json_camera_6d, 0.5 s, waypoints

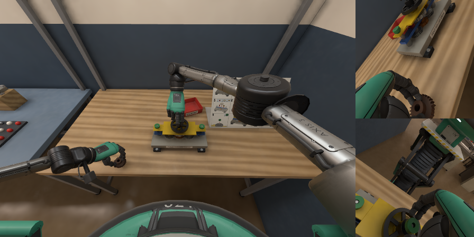R 10 5 570, 0 67 74, -4 74 -67, 35, tips 15 22 124, 23 72 126, 6 72 125, -10 40 66, -22 39 59. L -276 194 552, 0 66 75, -59 60 -54, 20, tips 15 -27 124, 24 -62 125, 7 -63 126, -10 -43 56, -22 -41 51. Base. Head 0 47. Camera 605, 0 -66 -75
{"right": {"position": [0.010, 0.005, 0.570], "rotation": [0.999, 0.025, -0.025, -0.035, 0.744, -0.667], "gripper": 0.035, "thumb": [0.015, 0.022, 0.124], "index": [0.023, 0.072, 0.126], "middle": [0.006, 0.072, 0.125], "ring": [-0.010, 0.040, 0.066], "little": [-0.022, 0.039, 0.059]}, "left": {"position": [-0.276, 0.194, 0.552], "rotation": [0.809, 0.443, -0.387, -0.588, 0.605, -0.537], "gripper": 0.020, "thumb": [0.015, -0.027, 0.124], "index": [0.024, -0.062, 0.125], "middle": [0.007, -0.063, 0.126], "ring": [-0.010, -0.043, 0.056], "little": [-0.022, -0.041, 0.051]}, "base": [0.000, 0.000, 0.000], "head": [0.001, 0.821]}

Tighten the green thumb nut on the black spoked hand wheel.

{"right": {"position": [0.010, 0.005, 0.570], "rotation": [0.999, 0.023, -0.027, -0.035, 0.745, -0.666], "gripper": 0.024, "thumb": [0.015, 0.026, 0.124], "index": [0.023, 0.064, 0.126], "middle": [0.006, 0.066, 0.125], "ring": [-0.010, 0.040, 0.065], "little": [-0.021, 0.040, 0.058]}, "left": {"position": [-0.277, 0.194, 0.551], "rotation": [0.808, 0.439, -0.391, -0.589, 0.600, -0.541], "gripper": 0.005, "thumb": [0.016, -0.041, 0.121], "index": [0.023, -0.056, 0.123], "middle": [0.006, -0.056, 0.123], "ring": [-0.010, -0.043, 0.056], "little": [-0.022, -0.041, 0.051]}, "base": [0.000, 0.000, 0.000], "head": [0.001, 0.819]}
